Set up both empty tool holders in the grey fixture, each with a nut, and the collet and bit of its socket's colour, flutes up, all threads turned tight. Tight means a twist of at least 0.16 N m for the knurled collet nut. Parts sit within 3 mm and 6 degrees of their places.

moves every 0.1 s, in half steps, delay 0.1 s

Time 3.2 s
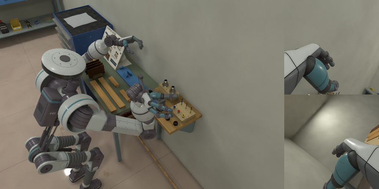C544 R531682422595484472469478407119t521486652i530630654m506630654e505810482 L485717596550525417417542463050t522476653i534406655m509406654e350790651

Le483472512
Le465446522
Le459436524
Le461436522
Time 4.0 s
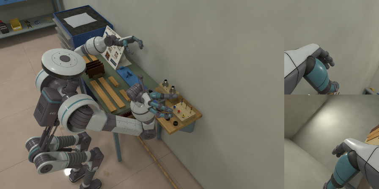C544 R531682422595484472469478407119t521486652i530630654m506630654e505810482 L485717596550525417417542463054t522479653i534405655m509404655e339771658

Le479448508
Le481450506
Le485452504
L500500502e483456504
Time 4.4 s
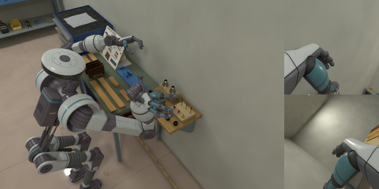C544 R531682422595484472469478407119t521486652i530630654m506630654e505810482 L484717596550525417417542463054t522479653i534405655m509404655e334760659

Le488462503
hold
hold
hold
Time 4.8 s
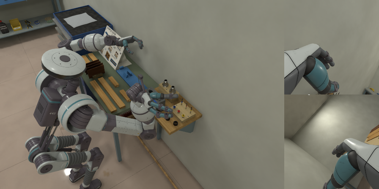C544 R531682422595484472469478407119t521486652i530630654m506630654e505810482 L484717596550525417417542463054t522479653i534405655m509404655e332753660

hold
hold
hold
hold
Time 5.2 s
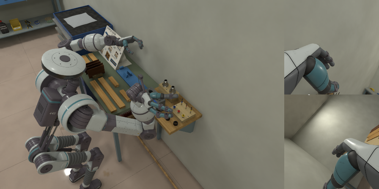C544 R531682422595484472469478407119t521486652i530630654m506630654e505810482 L484717596550525417417542463054t522479653i534405655m509404655e332752660

hold
hold
R498502484500504500500 L530502483514504504500t500497500i500503500m500502500
R494504465500508500500 L558506464525508509500t500495500i500506500m500505500
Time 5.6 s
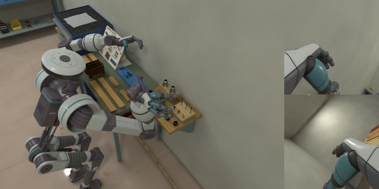C544 R531682421595484472469478408119t521486652i530630654m506630654e505810482 L485717596550526417417542464054t522479653i534405655m509404655e332752660

R495508451500510500500 L576512452533510510500t500495500
R494510443500512500500 L576516452535510510500t500495500i500505500m500505500e597456495
R485508436500514500500 L571522456535510510500t500496500m500504500e594452490
R480508429500516500500 L569526455535510510500t500498500i500503500m500501500e596454485
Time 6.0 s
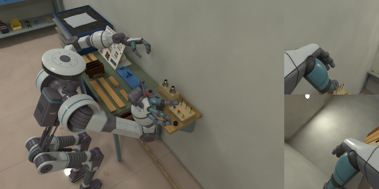C544 R529683410592484464461478410119t521486652i530630654m506630654e506811477 L501721586540549423412543481043t522474653i534412655m509410654e351745660

R476510423500518500500 L569530455535510510500t500493499i500504499m500504499e593454480
R475512419500520500500 L571532456535510510500t500499500i500500499m500501500
R471514416500520500500e497510451 L569534455535510510500i500499500
R465512418500522500500e498510449 L567538455537510512500
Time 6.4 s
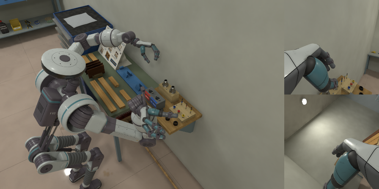C544 R523685393586484452450478416119t521486652i530630654m506630654e505813468 L515728578529570435408538499036t522470653i534415654m509413654e372736656

R461512417500522500500e497508453 L565538455537510510500
R457510417500520500500e497506457 L565540455535510510500
R457512421500520500500e495506459 L565544457535510510500
R454510426500520500500e494504461 L563544457535510508500
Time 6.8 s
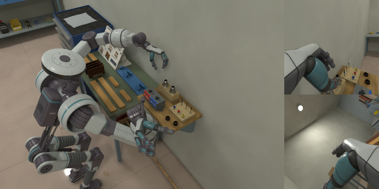C544 R514688374578485440438478425119t521486652i530630654m506630654e505815457 L529738569518587454405528516038t522471653i534413655m509413654e392728647

R453512430500520500500e496504465 L561548457535510508500
R453510434500518498500e496502467 L561550457535510510500
R458508443500516498500e495502471 L561552459535510510500
R461508449500514500500 L557554458535512510500
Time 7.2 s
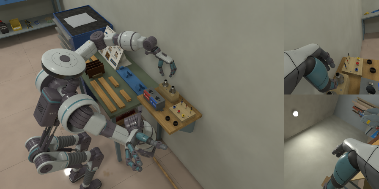C544 R504690359569484430428478434119t521486652i530630654m506630654e504815449 L543749561507597476405514529038t522471653i534413655m509413654e411721634

R464508458500512500500 L550558463533510508500
R471506469500510500500 L540556470529508507500e555488438
R484502484 L522534486520506504500e531488461
L506510497
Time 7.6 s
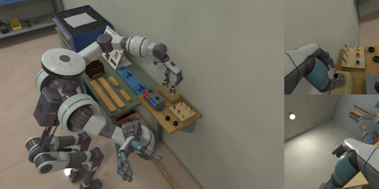C544 R497692350564484424423478440119t521486652i530630654m506630654e503815445 L552761555499600499408500538038t522471653i534413655m509413654e427718619

hold
hold
hold
hold
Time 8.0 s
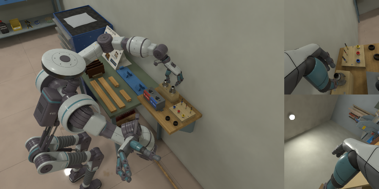C544 R496692350563484424423478440119t521486652i530630654m506630654e504815444 L552761555500600500408500539038t522471653i534413655m509413654e428717617

R500500498 L500502498
R500500498 L500502498
hold
hold
L502510500
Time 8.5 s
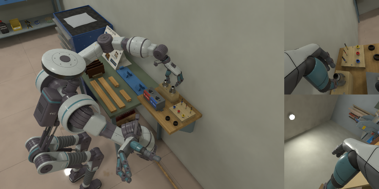C544 R497692350563484424423478440119t521486652i530630654m506630654e504815444 L553762554500600500408500539038t522471653i534413655m509413654e428717617

L504522500
L506530501
L504530498
L502532498
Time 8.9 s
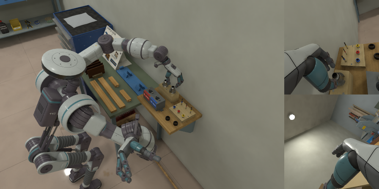C544 R497692350563484424423478440119t521486652i530630654m506630654e504815444 L553765554500600500408500539038t522471653i534413655m509413654e429719617

L500530500
L500528500500498498500e500508504
L500526500e498502504
L500522500500500500500t500499500i500501500m500501500
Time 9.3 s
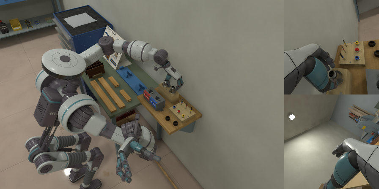C544 R497692350563484424423478440119t521486652i530630654m506630654e504815444 L554772554500600500408500538038t522471653i534413655m509413654e429722618

L500518500t500498500i500502500
L500512500t500495500i500505500m500505500
Li500505500m500508500
L500502500t500496500i500505500m500505500
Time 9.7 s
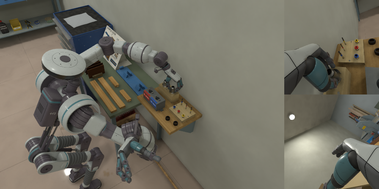C544 R497692350563484424423478440119t521486652i530630654m506630654e504815443 L554776554500600500407500538034t522469653i534415655m509414654e429724618

L500502500t500496500i500505500m500505500
Lt500498500i500501500m500500499
Lt501489497i499504498m500504498
Lt501481494i499507497m500507496
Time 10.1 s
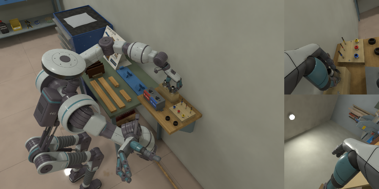C544 R497692350563484424423478440119t521486652i530630654m506630654e504815444 L554776554500600500407500538025t522466654i534421655m509420654e429724618

Lm500508497
Lt501482495i499509498m500509498
Lt502479494i498511497m500511497
L500484500500498500500t502478493
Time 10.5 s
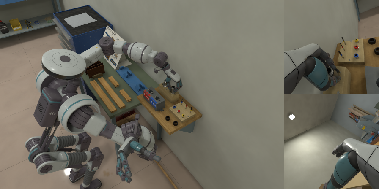C544 R497692350563484424423478440119t521486652i530630654m506630654e504815444 L554777554500600500407500538021t522463653i534422654m509421654e429724618

L500458500500492500500t502476493i498512497m499512496
L500436500500482500500e495450489
L498428498500472500500e491438487
L498430498500466500500e492436483
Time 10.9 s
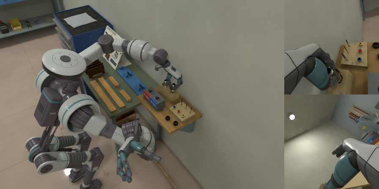C544 R497692350563484424423478440119t521486652i530630654m506630654e504815444 L554770555500600500405500532021t522463653i533422655m508422654e429719617

L500434498500464500500e493432477
L489440493500464500500
L464444476502464500500
L442456463502464500500
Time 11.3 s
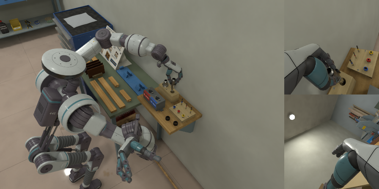C544 R497692350563484424423478440119t521486652i530630654m506630654e503815444 L553756554500600499400500506021t522463653i533422655m508422655e427705613

L429468454500464500500e480460498
L423482451500462500500e486474498
L425494451502462500500e498492496
L429502454502466502500
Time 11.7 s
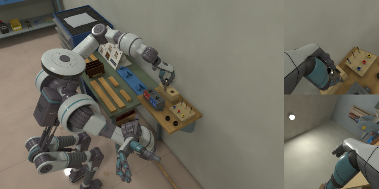C544 R497692350563484424423478440119t521486652i530630654m506630654e503815444 L537750543501600500403501474021t522463653i533422655m508422655e423695612

L436514457500468502500
L451522468500470502500t501478493e517512488
L472534483502470502500e530532487
L491542493500468502500e530524479
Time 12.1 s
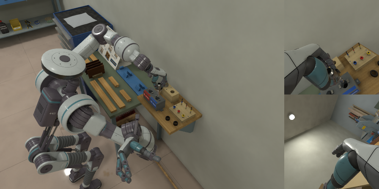C544 R496692349563484424423478440119t521486652i530630654m506630654e503815444 L525752536502600500411501454021t522463653i533422655m508422655e424695611

L500542498500466502500e527508471
L500540498500464502500e528506467
L498538498502462502500e528506465
L498540498502468502500e525512471
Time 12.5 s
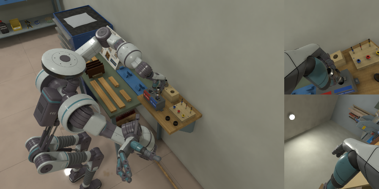C544 R497692350563484424423478440119t521486652i530630654m506630654e503815444 L524763535501600500428500430021t522463653i533422655m508422655e430698606

L500542500500478500500e520516480
L500534502500486500500
L500514502
hold
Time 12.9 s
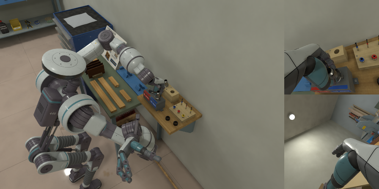C544 R497692350563484424423478440119t521486652i530630654m506630654e504815444 L524771535500600500440500420021t522463653i533422655m508422655e434702601

hold
hold
hold
hold
L498494502
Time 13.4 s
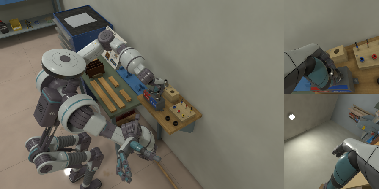C544 R497692350563484424423478440119t521486652i530630654m506630654e504815444 L524771535500600500440500420021t522463653i533422655m508422655e434702601

hold
hold
hold
L500500500t500480494i499511496m500511495
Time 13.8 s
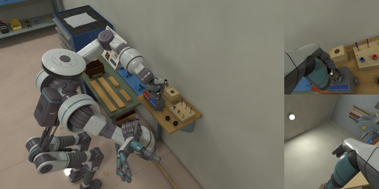C544 R497692350563484424423478440119t521486652i530630654m506630654e504815444 L524771535500600500440500420021t522463653i533422655m508422655e434702601

L500504500t500482494m500510495
L498506500t500483495i499510497
L498506500i498509497m500509496
L500506502
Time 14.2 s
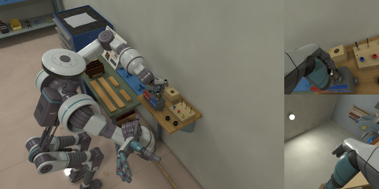C544 R497692350563484424423478440119t521486652i530630654m506630654e504815444 L524772535500600500440500420021t522464653i534423654m509422654e434702601

L500506500
L498506500
L498506500
L500506500
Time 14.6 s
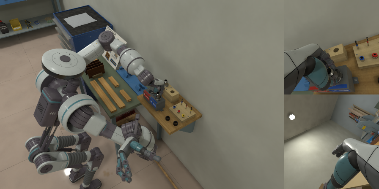C544 R497692350563484424423478440119t521486652i530630654m506630654e504815444 L524774535500600500440500420021t521464653i534423654m509422654e435704602

L500508500
hold
L500496500
Lt501481494
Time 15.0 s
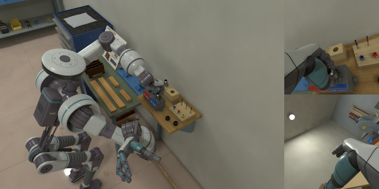C544 R497692350563484424423478440119t521486652i530630654m506630654e504815444 L524776536501600500440500420021t521464653i534423654m509422654e435704602

hold
L498498500
hold
hold
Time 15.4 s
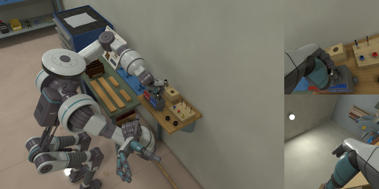C544 R497692350563484424423478440119t521486652i530630654m506630654e503815444 L524776536500600500440500420021t521464653i534423654m509422654e435704602

Lt501482495
L500500500t500491498i499504499m500504499
L500500500500498500500t500501500i500499500m500500501
Lm500499500
Li500499500
Lt500500499m500499499
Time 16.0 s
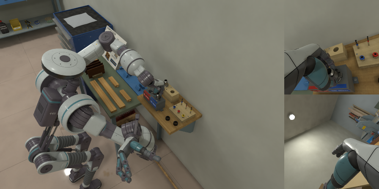C544 R497692350563484424423478440119t521486652i530630654m506630654e503815444 L524776536501600500441500420025t522466653i534421654m509421654e435704602

Lt500501500i500499500m500498500
Lt500505500i500494500m500494500
Lt500507500i500491500m500491500
Lt500505500i500493500m500494500
L500484500t500501500i500497500
